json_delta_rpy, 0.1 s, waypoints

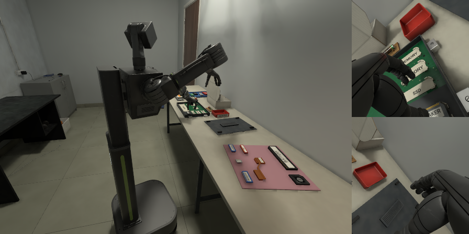R 567 25 319, 0 0 -100, 100 0 0, 81, tips 13 -10 103, 18 89 104, 3 90 105, -11 90 102, -24 88 86. L 555 247 63, 0 0 -100, -99 10 0, 50, tips 12 -8 104, 20 -70 105, 5 -71 105, -8 -35 54, -18 -33 48. Base. Camera -179 -859 572, 42 81 -41, 89 -46 1

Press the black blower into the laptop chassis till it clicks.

{"right": {"position": {"x": 0.8, "y": -0.9, "z": -0.1}, "rotation": {"roll": 0.1, "pitch": 0.0, "yaw": 0.0}}, "left": {"position": {"x": 62.3, "y": -23.6, "z": 9.6}, "rotation": {"roll": 0.3, "pitch": -0.3, "yaw": 19.7}, "grip": 0.88, "thumb": {"thumb_x": 0.0, "thumb_y": 10.2, "thumb_z": -0.2}, "index": {"index_x": -0.5, "index_y": -10.1, "index_z": -0.1}, "middle": {"middle_x": 0.0, "middle_y": -9.8, "middle_z": -0.1}, "ring": {"ring_x": -0.1, "ring_y": -0.5, "ring_z": 0.1}, "little": {"little_x": 0.8, "little_y": 0.0, "little_z": -0.6}}, "base": {"forward": -0.1, "left": -0.6, "turn_left": 0.0}}
